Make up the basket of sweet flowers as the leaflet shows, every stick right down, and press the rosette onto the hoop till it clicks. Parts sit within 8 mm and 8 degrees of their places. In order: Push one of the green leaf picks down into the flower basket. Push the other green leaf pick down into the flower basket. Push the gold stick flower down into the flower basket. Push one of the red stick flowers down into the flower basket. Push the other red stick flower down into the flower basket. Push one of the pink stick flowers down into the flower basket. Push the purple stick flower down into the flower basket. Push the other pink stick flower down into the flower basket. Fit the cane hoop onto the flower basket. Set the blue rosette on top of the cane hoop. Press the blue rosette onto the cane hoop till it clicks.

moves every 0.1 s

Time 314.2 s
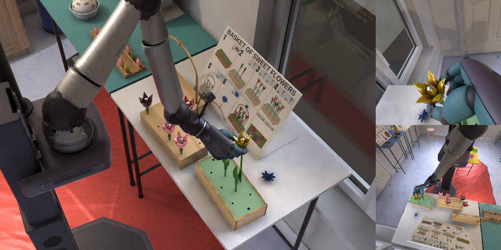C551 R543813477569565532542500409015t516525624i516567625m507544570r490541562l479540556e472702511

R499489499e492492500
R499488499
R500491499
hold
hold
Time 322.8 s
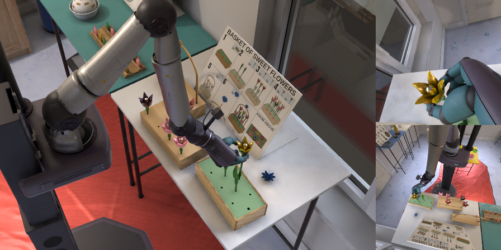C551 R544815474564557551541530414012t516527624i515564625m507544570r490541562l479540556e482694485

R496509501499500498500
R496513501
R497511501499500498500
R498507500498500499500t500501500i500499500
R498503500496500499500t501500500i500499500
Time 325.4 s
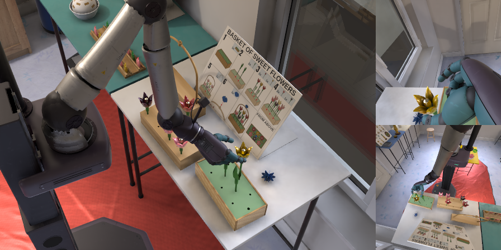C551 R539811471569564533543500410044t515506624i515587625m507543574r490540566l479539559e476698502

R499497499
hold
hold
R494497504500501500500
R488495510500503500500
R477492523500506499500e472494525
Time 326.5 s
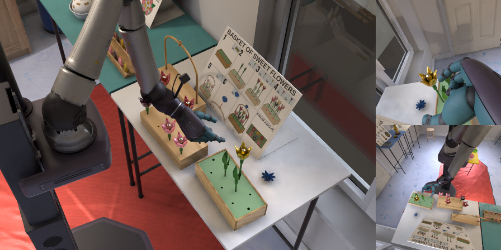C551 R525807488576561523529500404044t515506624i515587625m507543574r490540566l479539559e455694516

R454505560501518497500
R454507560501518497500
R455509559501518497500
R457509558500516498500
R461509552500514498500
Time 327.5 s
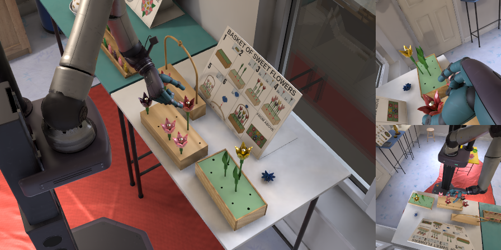C551 R495812528582556493492499400044t515506624i515587625m507543574r490540566l479539559e443704530

hold
hold
R501505499
R502511499
R504520498
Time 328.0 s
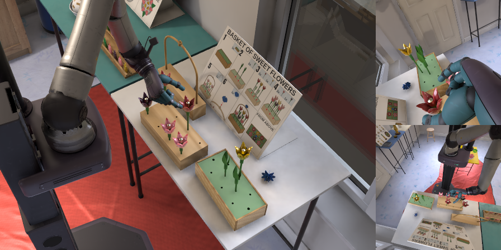C551 R495815528583556493492499400044t515506624i515587625m507543574r490540566l479539559e444706531

R506526498
R509526498501501500500
R511521497t500505500i500494500
R511513496
R509507495t500505500i500494500
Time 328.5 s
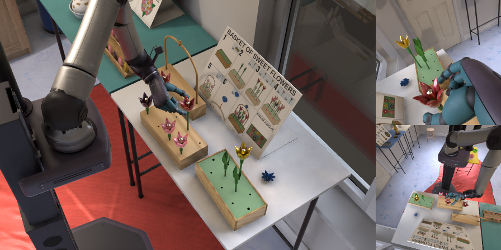C551 R498823528583556492491500400039t515510624i515583625m507543574r490540566l479539559e447714534

R506502496t500504500i500495500
Rt500504500i500495500
Ri500495500
Rt500503500i500495500
Rt500504500i500495500
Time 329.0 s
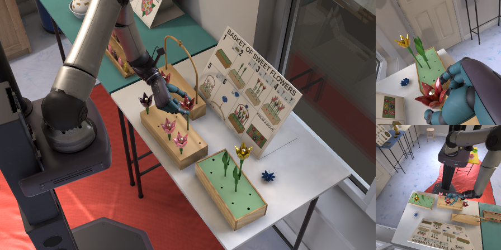C551 R500824527582556493491500400030t515515624i515576625m507543574r490540566l479539559e448714534

Rt500504500i500496500
Rt500504500i500496500
Rt500504500i500496500
Rt500502500i500498500
Rt500502500m500500498r500500499l500500499
Rt500504499i500496499r500500498l500500498
Rm500500497
Rr500501498
hold
R499496499
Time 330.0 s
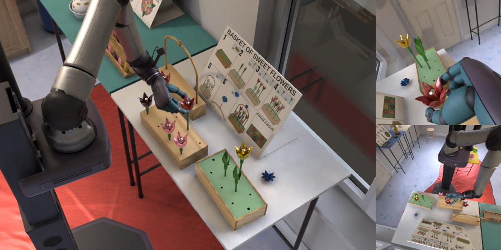C551 R500824527582556493491500400024t515518624i515571625m507543571r490541563l478539557e448714534

R499490499
R499481499e494485495
R499471498
R499463498
R499458498
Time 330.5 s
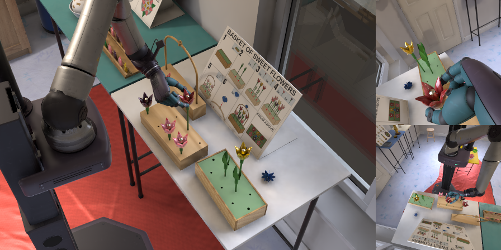C551 R500814527582556493491500400024t515518624i515571625m507543571r490541563l478539557e446707531

R503455495500503499500
R509454489500508499500
R517455481500514499500
R525459473500519500500
R530465468500522500500
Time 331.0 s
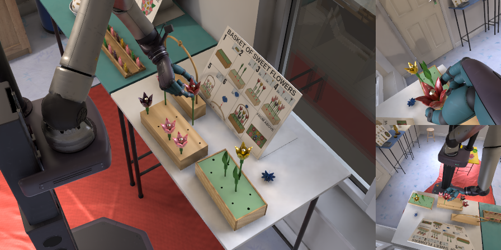C551 R504798522581556482479500402024t515518624i515571625m507543571r490541563l478539557e448695522

R533474464500524500500
R535483463500524500500
R535491463500524500500
R536498463500524500500e530515494
R536504462500524499500
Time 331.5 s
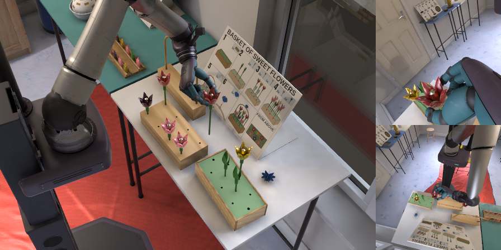C551 R520791506569556454444500417024t515518624i515571625m507543571r490541563l478539557e459695516

R536513463500523499500
R535522464500523500500
R532528467500521500500
R527532473500518500500
R518529480500513500500
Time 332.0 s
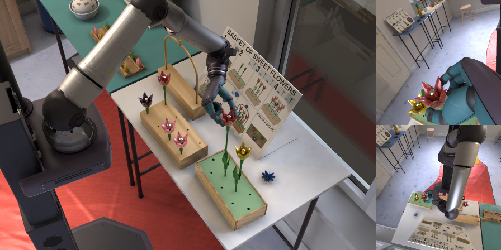C551 R533801492552556435422500438024t515518624i515571625m507543571r490541563l478539557e475709514

R510522488500509500500
R505513493
R502508496
hold
hold
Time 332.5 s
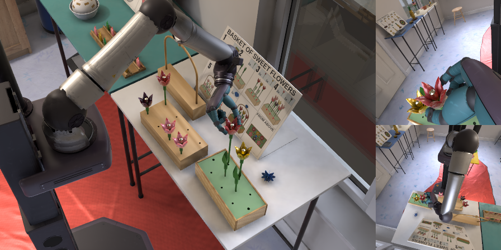C551 R535806490548556432418500442024t515518624i515571625m507543571r490541563l478539557e480716513

R500500499
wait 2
R500502501
R500505503
R500506504
R500506504
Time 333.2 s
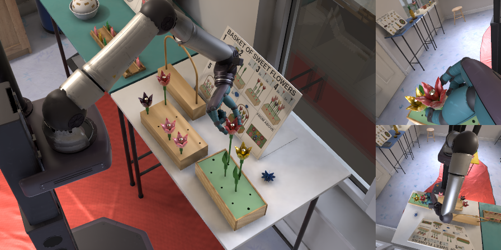C551 R535807491548556432418500442024t515518624i515571625m507543571r490541563l478539557e480718514

R500504503
R500503501
R500505500
R499507499
hold
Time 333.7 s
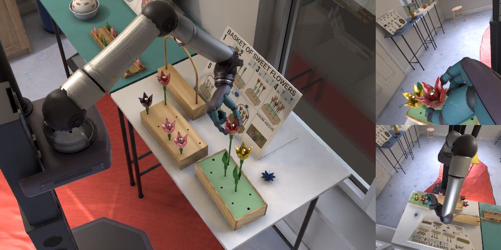C551 R535810492548556432418500442024t515518624i515571625m507543571r490541563l478539557e481720514

R499503498
hold
hold
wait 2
R500495498
R499491497
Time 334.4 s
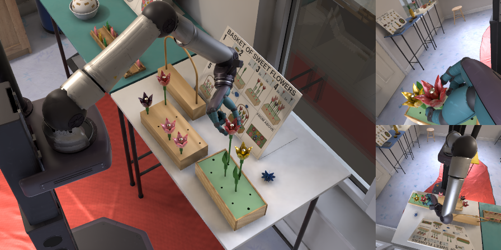C551 R535810492548556432418500442023t515519624i515570625m507543571r490541563l478539557e481720514

R499484494
R498481492
R499483492
R499488493
Re497496501
